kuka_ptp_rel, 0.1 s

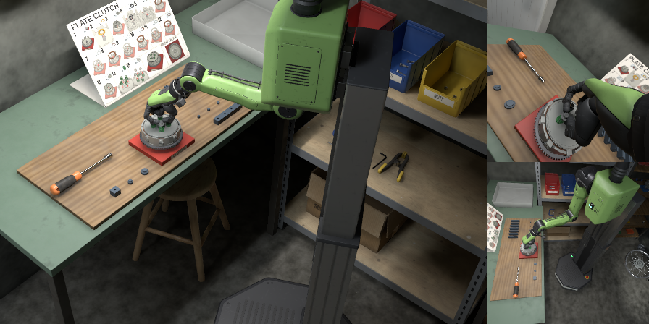R joints -3 6 104 -65 11, 473 -204 968, 0 0 -100, 99 -14 0, 0, tips 11 36 106, 26 53 108, 7 44 70, -10 42 62. Torso joints 931. Base. Camera -66 1304 2317, 13 -71 -69, -98 -21 4

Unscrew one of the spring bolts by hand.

GRIP(1.6)
SET_thumb({thumb_x 2.3, thumb_y -0.9, thumb_z -0.5})
SET_index({index_x -1.7, index_y 1.4, index_z -0.4})
